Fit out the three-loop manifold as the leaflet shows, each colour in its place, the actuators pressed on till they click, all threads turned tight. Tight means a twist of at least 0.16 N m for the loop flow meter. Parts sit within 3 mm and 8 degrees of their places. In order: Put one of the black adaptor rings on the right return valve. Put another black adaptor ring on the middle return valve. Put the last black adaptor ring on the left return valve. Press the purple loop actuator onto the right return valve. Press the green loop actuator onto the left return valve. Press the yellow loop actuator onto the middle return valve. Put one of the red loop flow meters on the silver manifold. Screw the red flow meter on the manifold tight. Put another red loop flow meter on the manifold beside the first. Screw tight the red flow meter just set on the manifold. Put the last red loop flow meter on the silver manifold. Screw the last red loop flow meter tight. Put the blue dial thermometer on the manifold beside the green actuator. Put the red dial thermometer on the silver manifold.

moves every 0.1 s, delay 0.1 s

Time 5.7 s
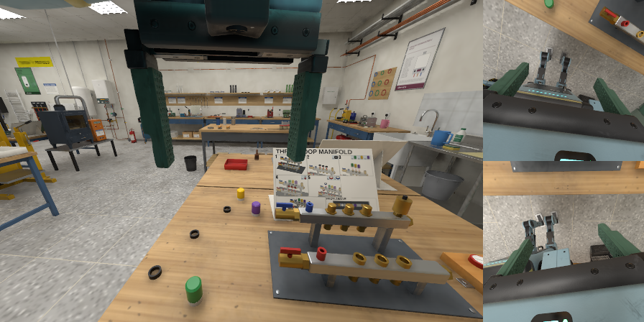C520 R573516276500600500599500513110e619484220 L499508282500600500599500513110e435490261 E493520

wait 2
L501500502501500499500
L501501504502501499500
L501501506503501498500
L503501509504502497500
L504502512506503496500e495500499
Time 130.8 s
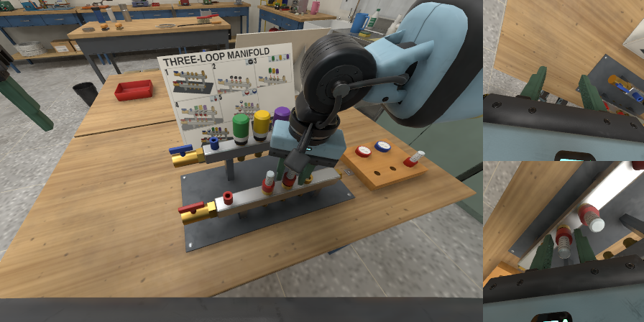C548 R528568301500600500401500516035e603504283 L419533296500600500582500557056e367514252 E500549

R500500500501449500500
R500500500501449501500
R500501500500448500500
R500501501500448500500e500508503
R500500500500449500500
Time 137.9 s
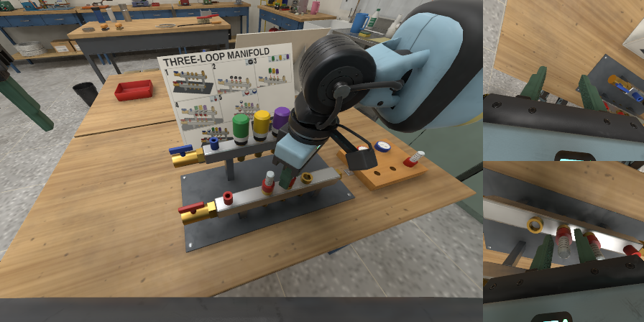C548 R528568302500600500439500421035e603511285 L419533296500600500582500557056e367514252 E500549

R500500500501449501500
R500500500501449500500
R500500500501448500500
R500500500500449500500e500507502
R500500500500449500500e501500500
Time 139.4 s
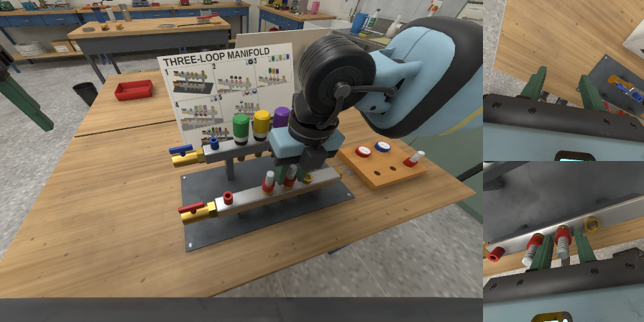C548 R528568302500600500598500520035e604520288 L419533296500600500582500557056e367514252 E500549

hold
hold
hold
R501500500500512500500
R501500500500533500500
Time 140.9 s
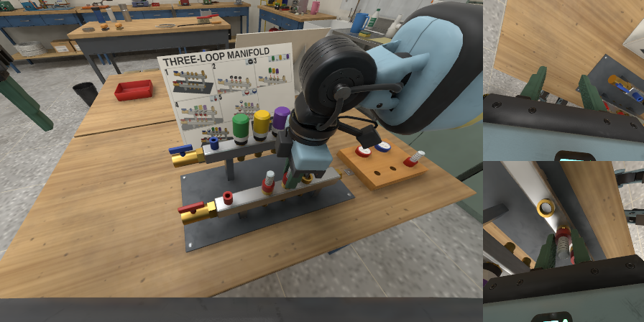C548 R528568302500600501488501401025e604512286 L419533296500600500582500557056e367514252 E500549

R501500500499552500500e497489497
R500500500499551500500
R500500500499551500500
R500500500499552500500e498488496
R500500500498552500500
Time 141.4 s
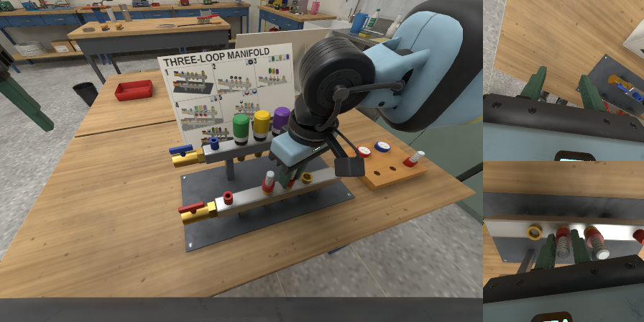C548 R528569302500600501411501455025e603507284 L419533296500600500582500557056e367514252 E500549

R500500500498551500500
R500500500499551500500
R500500500499551500500e498487495
R501500500499551500500
R501500500499552500500
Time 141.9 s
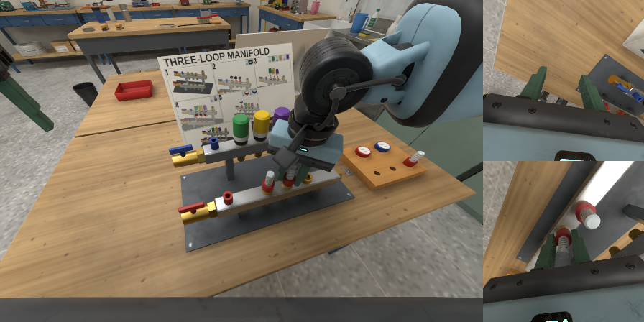C548 R528569302500600500413500549025e601501282 L419533296500600500582500557056e367514252 E500549

R501500500499552500500
R500500500499551500500e494486494
R501500500499539499500
R501500500499519499500
hold
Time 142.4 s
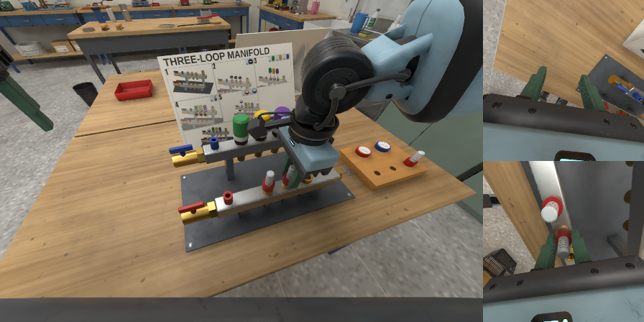C548 R528568302500600500479499598025e599494279 L419533296500600500582500557056e367514252 E500549

hold
R501500500500500500510
hold
R500500500
hold
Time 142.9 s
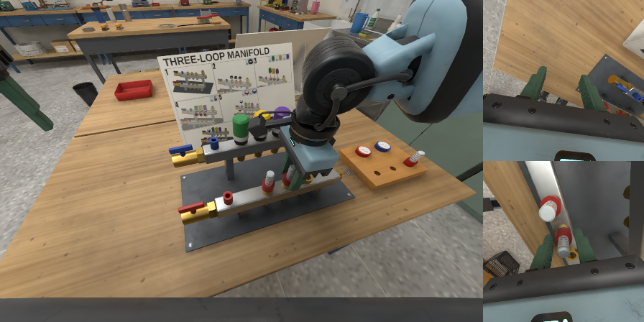C548 R529568302500600501480499598035e599494279 L419533296500600500582500557056e367514252 E500549

R499500500499496500500
R500500500500478500500
R500500500500459500500
R500500500501450500500
R500500500501449500500e504510504
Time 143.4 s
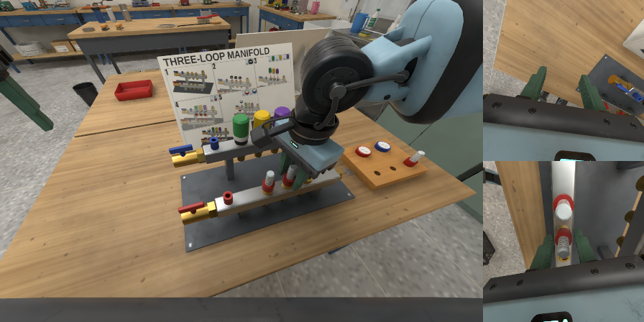C548 R528568302500600500442500581035e600497280 L419533296500600500582500557056e367514252 E500549

R500500500501449500500
R500500500500448500500
R501501500500449500500e503511504
R500500500501449501500
R500500500501449500500
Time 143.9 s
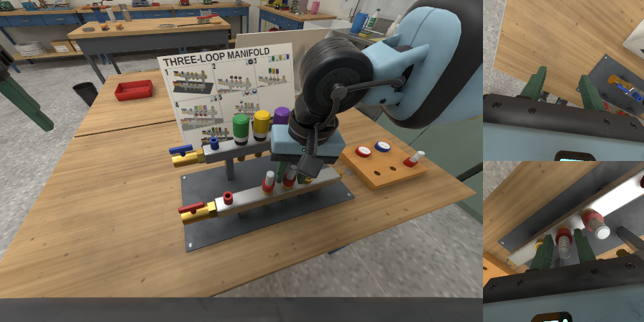C548 R528569302500600500400500497035e602503283 L419533296500600500582500557056e367514252 E500549

R500500500501448500500e500510504
R500500500500449500500
R500500500500449500500
R500501500500448501500e501510503
R500500500501448501500
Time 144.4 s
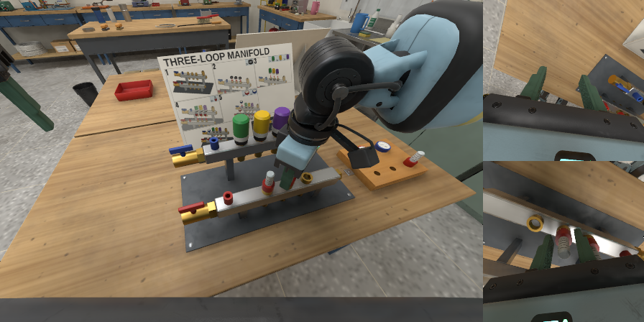C548 R528569302500600500447500415035e603509285 L419533296500600500582500557056e367514252 E500549

R500500500501449500500
R500500500501449500500e501507502
R500500500500449500500
R500500500500449500500
R500500500500449500500e501507502
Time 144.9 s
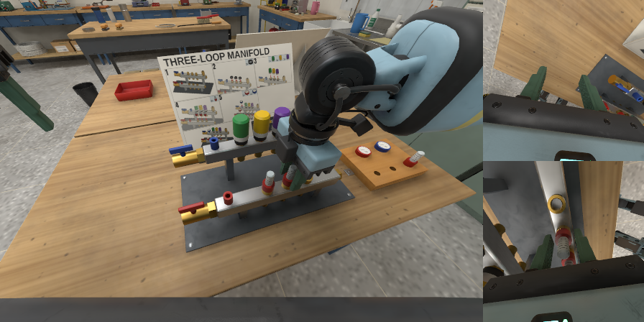C548 R528569302500600500542500409035e604514286 L419533296500600500582500557056e367514252 E500549

R500500500501449501500
R500500500501449501500
R500500500501449500500e499507502
R500500500500449500500
R500500500500452500500
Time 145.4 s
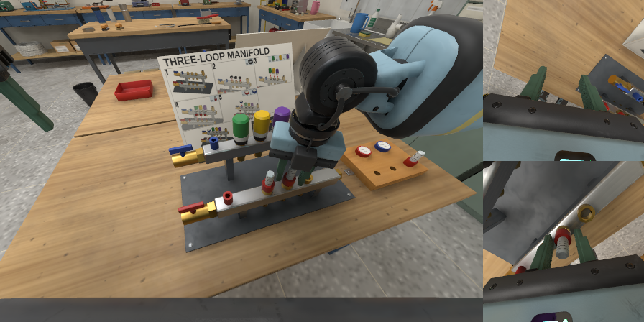C548 R528568301500600500599500484035e604518287 L419533296500600500582500557056e367514252 E500549

R500500500501470500500
hold
hold
hold
R500500500500500500483
hold
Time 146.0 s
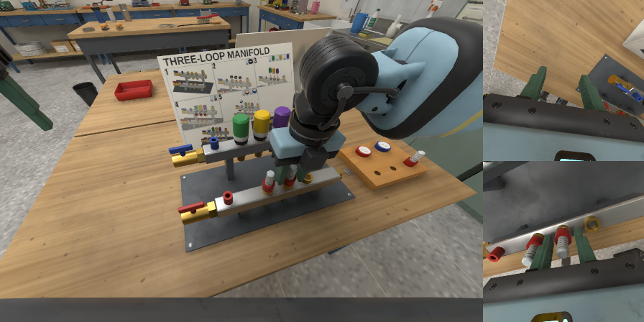C548 R528568301500600500598500520035e604521288 L419532296500600500582500557056e367514252 E500549

hold
hold
R501500500499512500500e500496499
R501500500499533500500
R500500500499547499500
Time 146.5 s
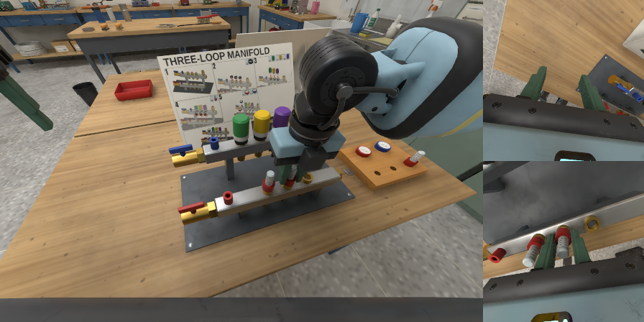C548 R528568301500600500599500513025e604520288 L419533296500600500582500557056e367514252 E500549

R501500500499552499500e499490498
R501500500499553500500
R501500500499553499500
R501500500499552499500e499491498
R501501500499552500500
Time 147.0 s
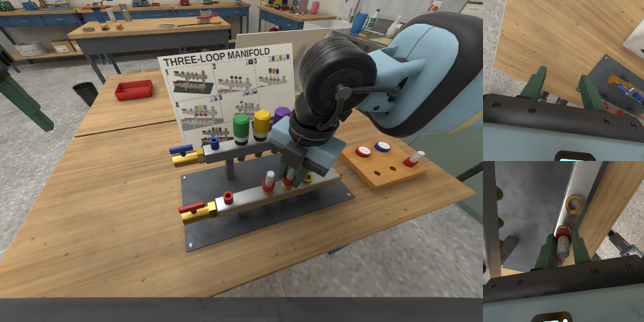C548 R528569302500600500568500426025e604516287 L419533296500600500582500557056e367514252 E500549

R501501500499553499500e500489497
R501501500499552499500
R501501500499552500500
R501501500498552500500e499491497
R501501500498552500500
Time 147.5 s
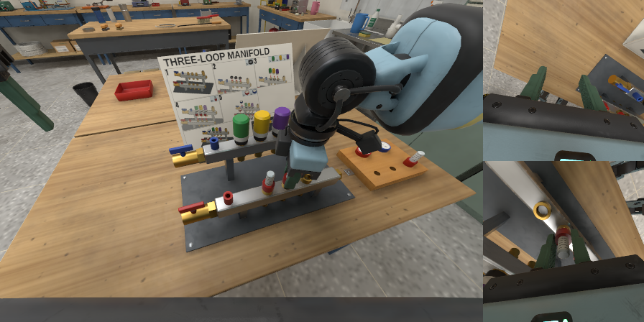C548 R528569302500600501475501403025e604511285 L419533296500600500582500557056e367514252 E500549

R501501500499552500500
R501500500498552500500
R501501500498553500500e497489497
R501501500499553500500
R501501500499552500500
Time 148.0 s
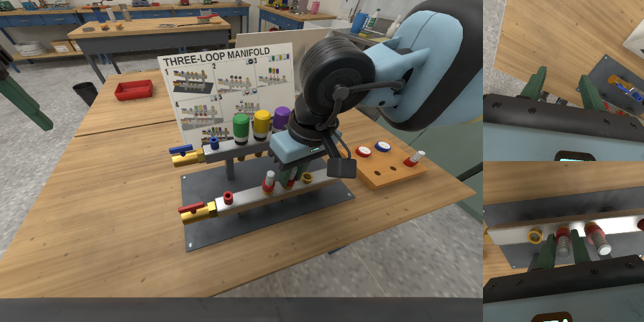C548 R528569302500600500405500469025e603506284 L419533296500600500582500557056e367514252 E500549

R501501500499552500500e497489496
R500501500499552500500
R500501500499553500500
R500501500499553500500e496487495
R501501500499541500500
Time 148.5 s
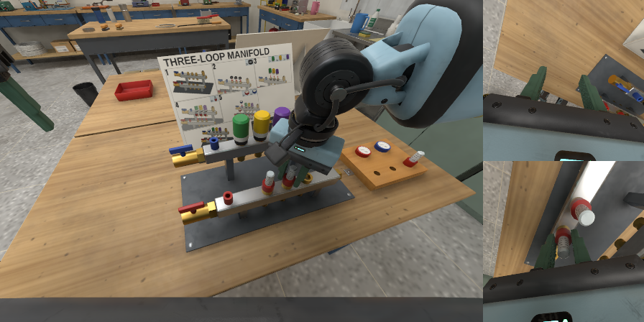C548 R528569302500600500422500563026e601500282 L419533296500600500582500557056e367514252 E500549

R500500500499520500500
hold
R500500500500502500500
hold
hold
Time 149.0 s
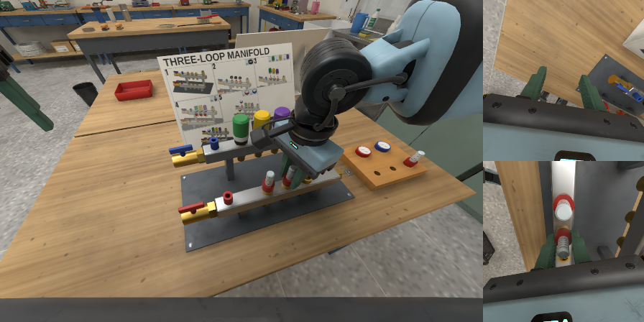C548 R528569302500600500450500586025e600497280 L419533296500600500582500557056e367514252 E500549

R500500500500516500500
R500500500500529500500
R500500500500521500500
R500500500500507500500
hold
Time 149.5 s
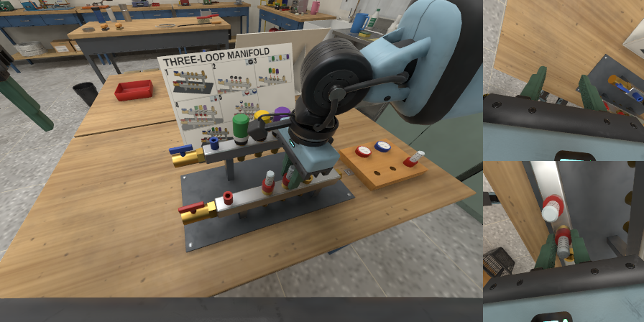C548 R528569302500600500474500597025e600496280 L419533296500600500582500557056e367514252 E500549

hold
R500500500500501500515
hold
hold
hold
R500493500
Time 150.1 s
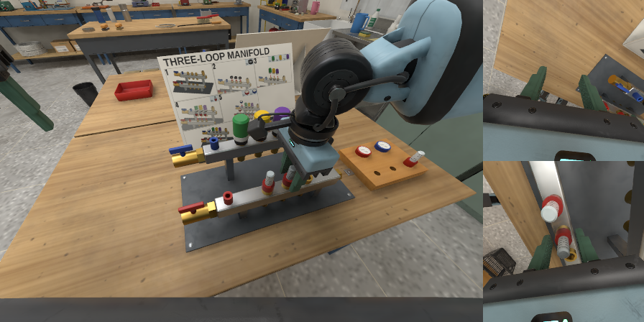C548 R528569302500600500475500597040e600495280 L419533296500600500582500557056e367514252 E500549

R500480500
R506470502500490500500e508498494
R516466504500473500500e519512496
R529475509500461500500e527519494
R542491513501456500500
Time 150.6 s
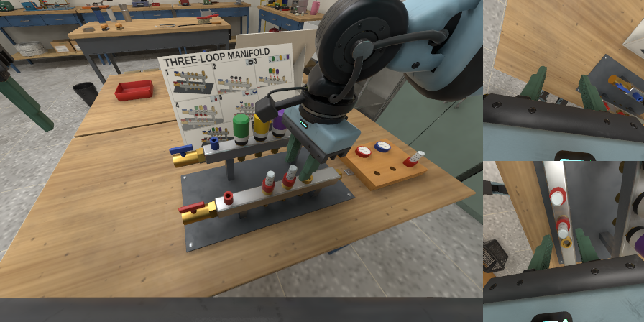C548 R532557302500600500457500590040e604496278 L419533296500600500582500557056e367514252 E500549

R548503514501455500500
R549508513500456499500
R548509513501456499500
R546510513501458500500e526518481
R546510513501458500500
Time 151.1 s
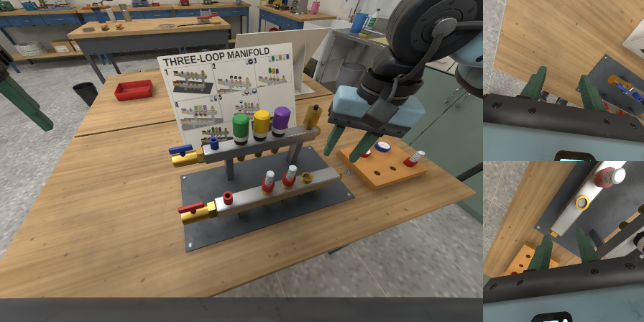C548 R556557309500600500404500529040e622509270 L419533296500600500582500557056e367514252 E500549

R545509513501458499500
R545509513501459499500
R546509513500458499500
R545509513500458499500
R544509513501459500500e511509485
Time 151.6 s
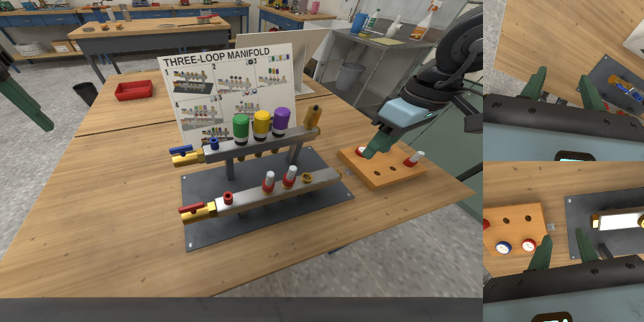C548 R582563317500600500412500452040e633519260 L419533296500600500582500557056e367514252 E500549

R544509512501460500500e509507487
R544509512501460499500e507508490
R544509512500459499500e505507493
R544509512500460499500e504506494
R543509512501460500500
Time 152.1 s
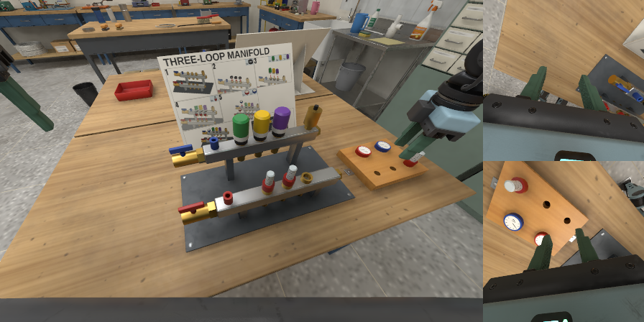C548 R606567323500600500471500404040e638524254 L419533296500600500582500557056e367514252 E500549

R544511512501461500500
R541512512500467499500
R531513509500482499500
R520511506
R509505503
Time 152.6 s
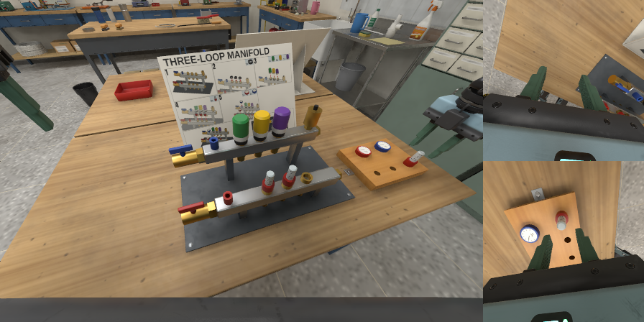C548 R628574329499600499530500405040e638527254 L419533296500600500582500557056e367514252 E500549

hold
hold
R499513500
R498525499
R499528499
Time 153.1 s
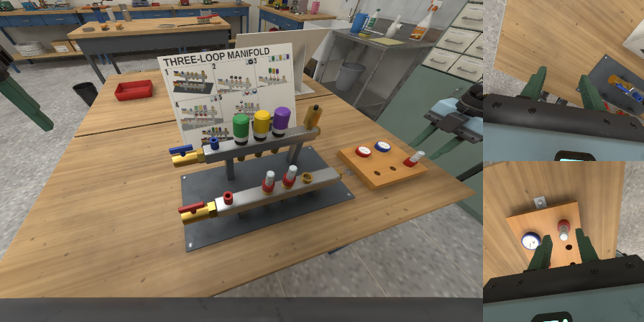C548 R630577330500600500531500405040e638528254 L419533296500600500582500557056e367514252 E500549

R500524500
R500514500
R499504500
hold
R500500500
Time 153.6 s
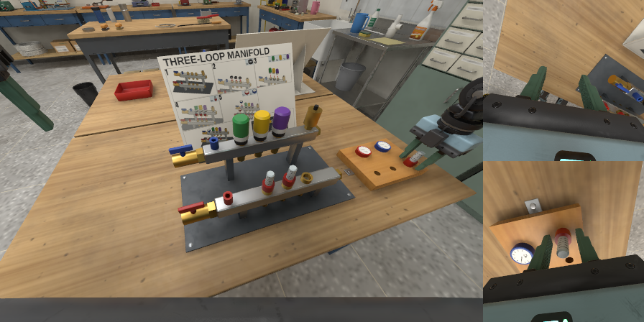C548 R630587330500600500531500405040e639531254 L419533296500600500582500557056e367514252 E500549

R500500500500500500460
hold
hold
hold
R500498500
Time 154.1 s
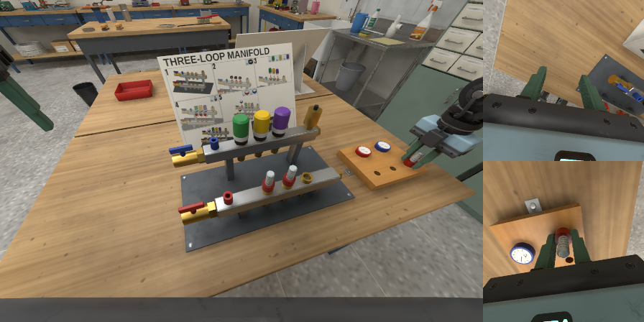C548 R630587330500600500531500405025e639531254 L419533296500600500582500557056e367514252 E500549

R499488500e500493500
R495477499500497500500
R479474495500485500500
R463478490500472500500
R455481488500466500500
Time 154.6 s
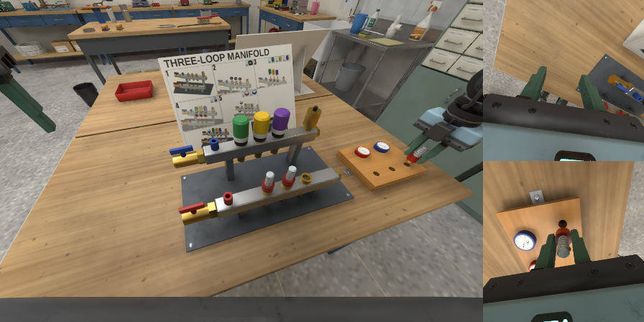C548 R626580329500600500540500408025e639529253 L419533296500600500582500557056e367514252 E500549

R453486487500465500500
R452488487500465500500e496492505
R451489486499465500500
R450489486499466501500
R450490487499466501500
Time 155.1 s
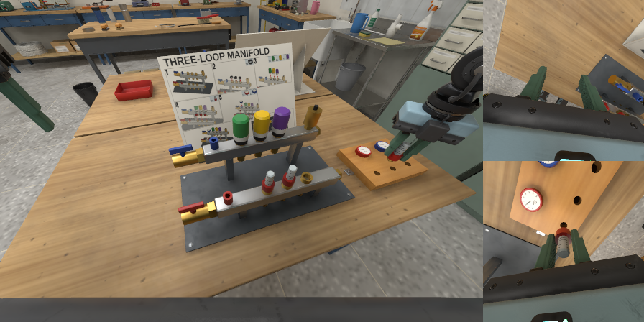C548 R600571322501600500588499453025e637525255 L419533296500600500582500557056e367514252 E500549

R451490486500465500500
R451490486500465500500e487489517
R451490487500466501500
R451490487500466501500
R451490486500465501500
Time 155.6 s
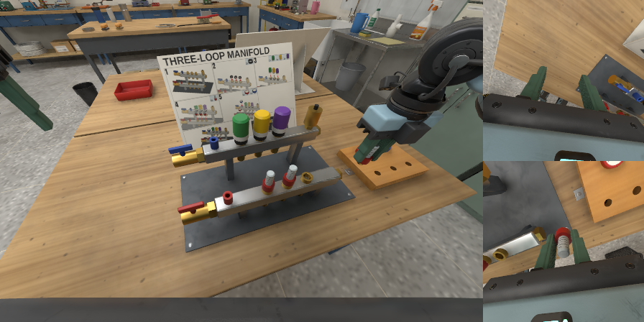C548 R573565314500600500599500517025e631520264 L419532296500600500582500557056e367514252 E500549

R451490486500465500500
R453491487500466500500e473488524
R455494488499468500500
R465498490500480501500
R477502493500494501500
